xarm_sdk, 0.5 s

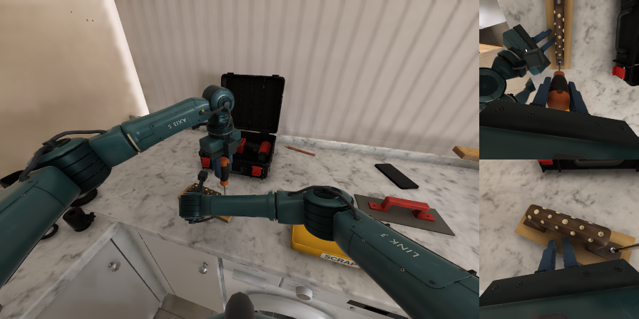R 539 136 34, 67 10 -74, 12 -99 -2, 14. L 525 49 198, -2 0 -100, 74 -68 -1, 32. Base. Head 0 35. Camera 116 0 529, 82 0 -58, 0 -100 0
right.set_servo_cartesian([539.4, 135.6, 33.5, -178.6, -42.4, 6.0])
right.set_gripper_position(111)
left.set_servo_cartesian([524.9, 49.3, 197.7, -179.5, 0.7, 47.4])
left.set_gripper_position(251)
base.move(0.0, 0.0, 0.0)
head.move(0.0, 35.5)

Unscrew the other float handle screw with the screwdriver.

right.set_servo_cartesian([539.2, 134.9, 26.7, -178.4, -41.6, 5.8])
left.set_servo_cartesian([524.5, 50.7, 198.6, -179.7, 0.7, -21.1])
left.set_gripper_position(0)
base.move(0.0, 0.1, 0.0)
head.move(0.1, 35.4)
